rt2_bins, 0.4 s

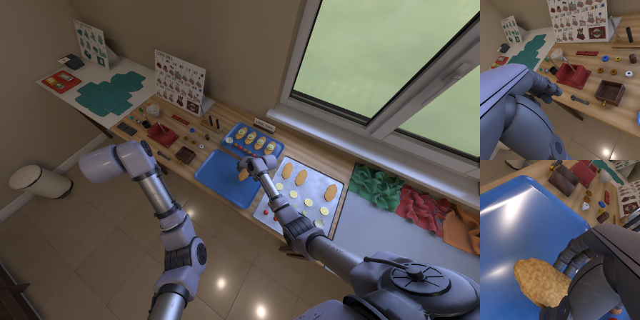R 558 -220 64, 0 0 -100, 85 53 0, 48, tips 15 14 125, 23 77 125, 5 77 125, -12 41 59, -27 39 54. L 608 166 390, 0 0 -100, -100 0 0, 96, tips 15 12 123, 26 -105 124, 5 -106 125, -16 -106 122, -40 -102 103. Base. Camera 219 -28 913, 44 -20 -88, -42 -91 0

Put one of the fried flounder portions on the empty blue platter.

0 142 149 102 128 128 128 168 128 128 128 128 128 128 128 128 128 128 128 128 128 128 128 128 128 128 128 128 128 0 128 128 128 128 128 128 128 128 128 128 128 128 128 128 128 128 128 128
